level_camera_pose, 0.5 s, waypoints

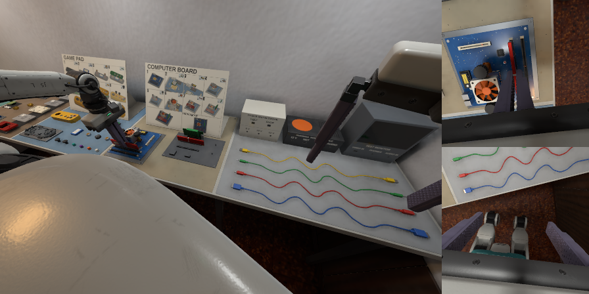R 220 199 129, 0 100 0, 79 0 -61, 128. L -416 447 447, 0 100 0, -28 0 -96, 5. Head 38 46. Camera 496, 0 73 69, 100 0 0
R555550282500600500579500439128 L396612362500600500472500404005 E500500

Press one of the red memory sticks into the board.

L396613361500600500472500404000 E499500
